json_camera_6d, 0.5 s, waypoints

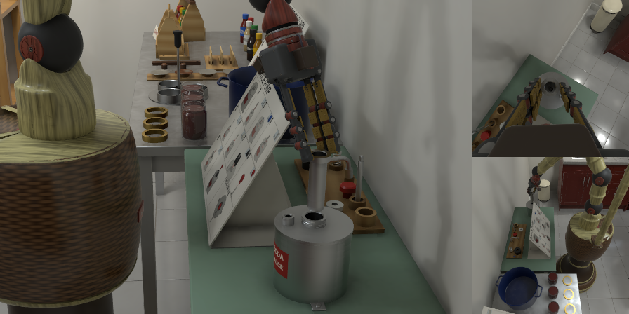R 136 -19 1183, 28 96 1, -78 23 -58, 39. Camera 1510, 1 -92 -39
{"arm": {"position": [0.136, -0.019, 1.183], "rotation": [0.564, -0.154, -0.811, -0.777, 0.235, -0.585], "gripper": 0.039}}

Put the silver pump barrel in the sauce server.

{"arm": {"position": [0.133, 0.030, 1.202], "rotation": [0.564, -0.155, -0.811, -0.777, 0.234, -0.585], "gripper": 0.034}}
